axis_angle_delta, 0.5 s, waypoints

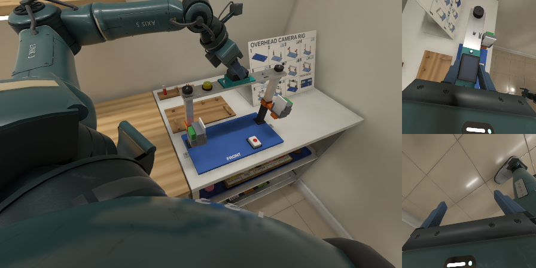R 137 -355 429, 0 -1 -100, -66 76 -1, 110. L 518 300 1074, 58 -26 -77, -41 -91 0, 41. Base. Head 43 49. Camera 87 53 1327, 48 45 -75, 68 -73 0

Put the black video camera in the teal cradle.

right position: 0.1 -0.1 0.1; rotation: 0.32 0.25 -0.92 0.1
left position: 0.0 0.0 -0.1; rotation: -0.46 0.35 -0.81 0.7; gripper: 5.6
base: 0.0 0.0 0.0
